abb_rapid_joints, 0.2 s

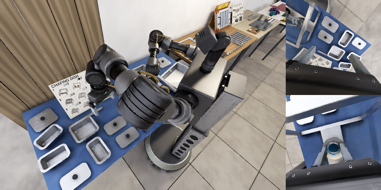R joints 100 -11 -111 114 -55 -14 -38, 357 106 131, 11 29 -95, 94 -34 0, 42. L joints -11 140 23 115 -69 45 139, 401 422 432, 0 0 -100, 0 100 0, 110. Torso joints 743. Base. Camera 81 664 987, 27 -56 -78, -85 -51 7
T_ROB_R: MoveAbsJ [99.9,-10.8,-110.5,114.2,-54.7,-14.2,-38.4], vmax, fine, tool0;
T_ROB_R: g_MoveTo 41.8;
T_ROB_L: MoveAbsJ [-11.4,139.7,22.5,114.8,-68.7,44.7,139.1], vmax, fine, tool0;
T_ROB_L: g_MoveTo 110.0;
Set_torso [743.4];
Set_base [0.0,0.0,0.0];

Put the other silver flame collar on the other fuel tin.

T_ROB_R: MoveAbsJ [99.5,-11.1,-110.8,113.8,-54.5,-14.5,-39.0], vmax, fine, tool0;
T_ROB_R: g_MoveTo 26.3;
